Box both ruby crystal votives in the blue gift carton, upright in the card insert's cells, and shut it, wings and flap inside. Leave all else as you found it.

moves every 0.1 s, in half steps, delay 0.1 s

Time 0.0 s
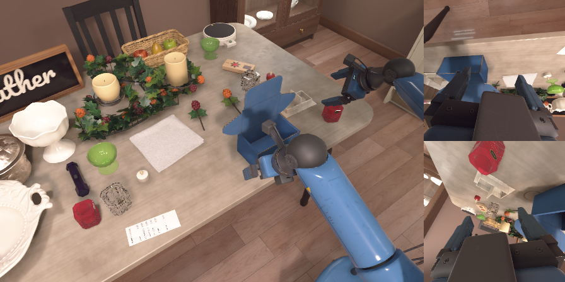C548 R595655450457569558460543419094e660630349 L530658370480586546404493471094e581630277

hold
B502503495
B507511482
B513521466
B520530452
B524536442
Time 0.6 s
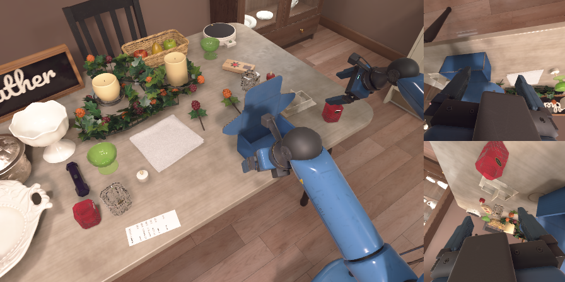C548 R600655452461569561453542422094e658630346 L529657376483586547403492479094e574630279

B527539436
B527539435
B525536440
B520530449
B515522462
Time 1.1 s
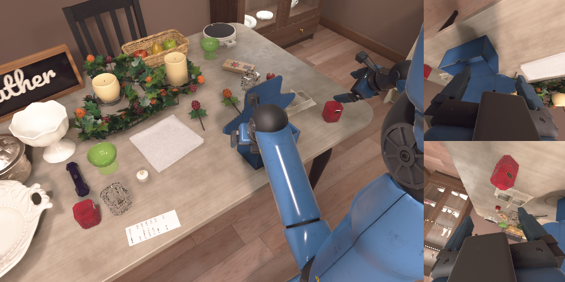C548 R610655453477569568437543435094e643630337 L523658397495587550400493502094e546630291

B508513478
hold
hold
hold
hold
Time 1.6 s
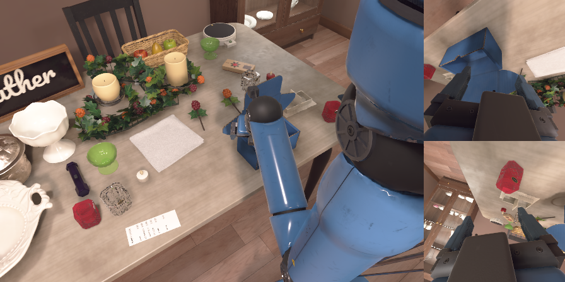C548 R614655453481569570433543439094e638630335 L524658401498586550401493508094e538630297

hold
hold
hold
hold
hold
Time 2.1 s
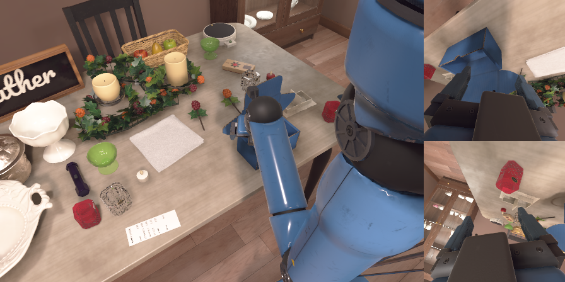C548 R613655453481569570433543439094e638630335 L524658401498587550401493508094e538630297

R496502502502492494460 L488500495498502504490
R490504507503484486460 L467504488495506510500
R483508511504472474460 L440508478491510519500
R477512514507460463460 L416510472488514525500
R473514514509454459461 L399512465484516531500
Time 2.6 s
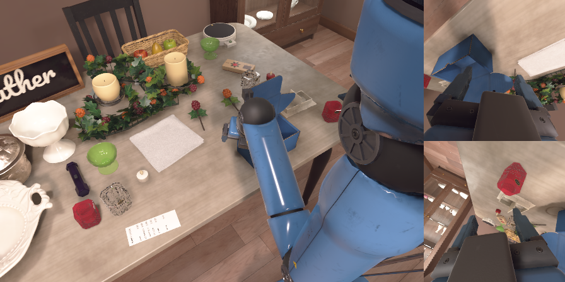C548 R611657455480570568452553431067e638630337 L514659398491588546402483514084e538630296

R471514516509452459500 L391514460482518535500
R473514516507452459500 L387512460483520537500
R473514516509450457500 L383510460483520537500
R471514516509448457500 L383512458482518535500
R471514516509450459500 L385512460480518533500
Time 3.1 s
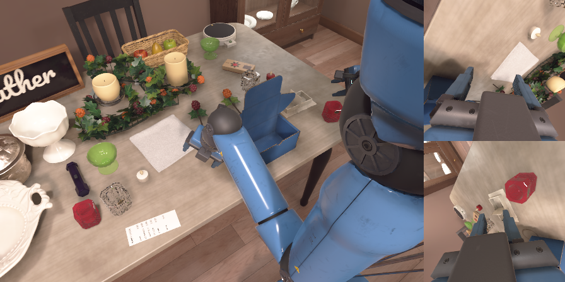C548 R603661460477573564512568427035e636630344 L483663387469588535417457536084e537630297

R473514516511450461500 L387512460474520530500
R473514516511448461500 L387510458470520524500
R473514516509448461500 L387510456463518517500
R471514516509448461500 L388514454459518513500
R471514516511446461500 L389512456457518511500
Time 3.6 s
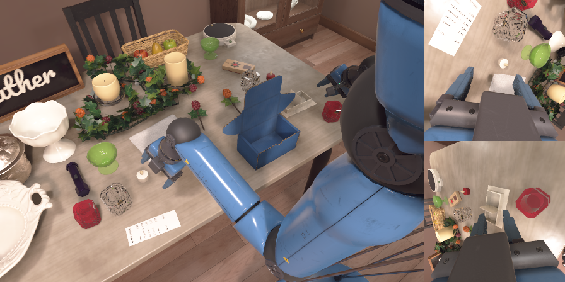C548 R595665464475576560568558454035e633629352 L452666375455588517437456563084e531630304

R473514516511446463500 L388512454454516507500
R473514516512446465500 L388510454452516507500
R473514516512446465500 L391508456452518507500
R473514516512446465500 L401506459456516507500
R471514516512446465500 L413506464464512507500
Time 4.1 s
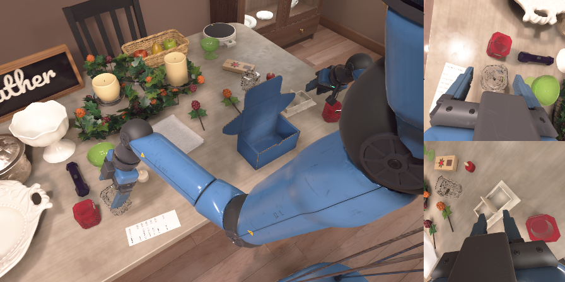C548 R587669469473579555595530504035e630627360 L421670362450585487452485586084e513624317

R473514516512448467500 L436504474474510504500
R477512514512452471500 L461500485482506503500
R483506509508464477500 L482498495
R490504507505476486500 L496496500498502502500
R496502502504488494500
